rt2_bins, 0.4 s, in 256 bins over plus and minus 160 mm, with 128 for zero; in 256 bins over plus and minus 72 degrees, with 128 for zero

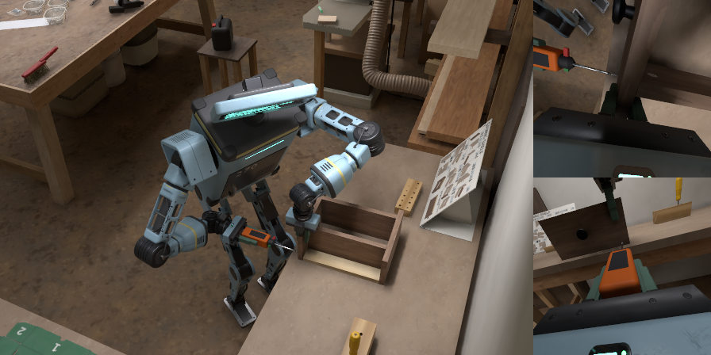R 239 -107 787, 88 47 0, 47 -88 -1, 42. L 402 -16 870, 0 0 -100, 86 51 0, 18. Base. Camera 1375 -778 2312, -62 40 -68, 58 81 -5

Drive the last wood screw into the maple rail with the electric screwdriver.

0 128 128 128 128 128 128 180 128 128 128 128 128 128 255 128 128 128
